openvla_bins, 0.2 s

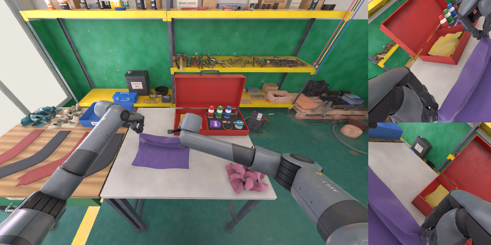R -1 77 745, 0 74 67, -13 -67 73, 0, tips 17 37 123, 24 51 125, 6 51 124, -14 43 56. L -237 41 738, -1 74 67, -53 57 -63, 0, tips 15 -35 123, 24 -48 124, 6 -45 123, -14 -43 56. Base. Head 0 42. Camera 1462, 0 -74 -67

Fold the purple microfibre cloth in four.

128 123 133 128 128 128 0 128 128 128 128 128 128 128 128 128 128 128 128 128 127 140 128 128 128 0 128 128 128 128 128 128 128 128 128 128 128 128 128 128 128 128 128
